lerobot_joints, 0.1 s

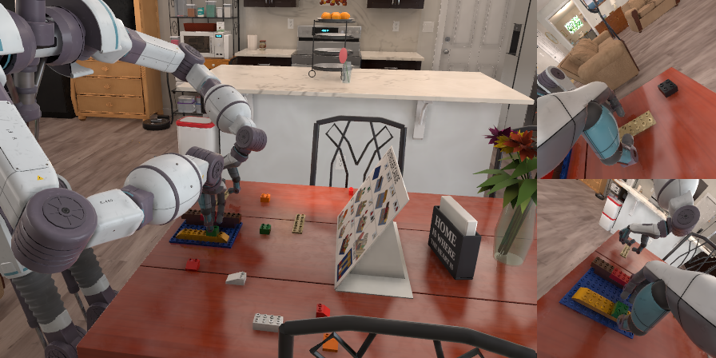R joints 61 26 -84 110 62 -54 -16, 425 159 842, 0 1 -100, -8 100 1, 35, tips 21 30 153, 34 85 155, 9 85 154. L joints 45 74 -70 107 89 -91 -143, 333 467 795, 0 0 -100, 99 11 0, 25, tips 24 -26 133, 25 -90 135, 8 -54 93. Torso joints 550. Base. Camera 905 -961 1452, -25 90 -36, 96 27 1
{"right_j1.pos": 61.3, "right_j2.pos": 26.1, "right_j3.pos": -84.0, "right_j4.pos": 110.1, "right_j5.pos": 61.7, "right_j6.pos": -54.2, "right_j7.pos": -15.7, "right_grip.pos": 29, "right_thumb_x.pos": 21.1, "right_thumb_y.pos": 30.0, "right_thumb_z.pos": 152.9, "right_index_x.pos": 33.7, "right_index_y.pos": 84.6, "right_index_z.pos": 154.7, "right_middle_x.pos": 9.5, "right_middle_y.pos": 85.5, "right_middle_z.pos": 154.4, "left_j1.pos": 45.4, "left_j2.pos": 74.0, "left_j3.pos": -69.9, "left_j4.pos": 106.9, "left_j5.pos": 89.1, "left_j6.pos": -91.3, "left_j7.pos": -142.8, "left_grip.pos": 21, "left_thumb_x.pos": 24.4, "left_thumb_y.pos": -26.3, "left_thumb_z.pos": 132.9, "left_index_x.pos": 24.8, "left_index_y.pos": -90.0, "left_index_z.pos": 135.0, "left_middle_x.pos": 8.1, "left_middle_y.pos": -54.0, "left_middle_z.pos": 93.0, "t1.pos": 550.5, "forward.pos": 0.0, "left.pos": 0.0, "turn_left.pos": 0.0}

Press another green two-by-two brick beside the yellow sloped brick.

{"right_j1.pos": 63.1, "right_j2.pos": 23.6, "right_j3.pos": -83.1, "right_j4.pos": 107.0, "right_j5.pos": 64.6, "right_j6.pos": -55.2, "right_j7.pos": -17.1, "right_grip.pos": 44, "right_thumb_x.pos": 21.1, "right_thumb_y.pos": 19.8, "right_thumb_z.pos": 152.9, "right_index_x.pos": 33.7, "right_index_y.pos": 95.7, "right_index_z.pos": 154.7, "right_middle_x.pos": 9.5, "right_middle_y.pos": 95.6, "right_middle_z.pos": 154.4, "left_j1.pos": 45.4, "left_j2.pos": 73.9, "left_j3.pos": -70.0, "left_j4.pos": 106.7, "left_j5.pos": 89.1, "left_j6.pos": -91.3, "left_j7.pos": -142.9, "left_grip.pos": 21, "left_thumb_x.pos": 24.1, "left_thumb_y.pos": -26.7, "left_thumb_z.pos": 133.6, "left_index_x.pos": 24.8, "left_index_y.pos": -90.2, "left_index_z.pos": 135.1, "left_middle_x.pos": 8.0, "left_middle_y.pos": -54.1, "left_middle_z.pos": 92.6, "t1.pos": 550.5, "forward.pos": -0.1, "left.pos": -0.1, "turn_left.pos": 0.0}
